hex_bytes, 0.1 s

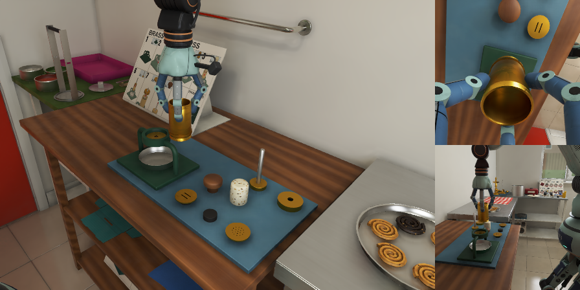R -75 309 692, 0 100 0, -85 0 -52, 47, tips 0 -32 147, 27 15 146, -27 16 147. Base. Camera 1312, 2 50 87, 100 -4 0

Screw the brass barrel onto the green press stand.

6F283E7E98007FE6ABC57800800800800800800800800800800800800
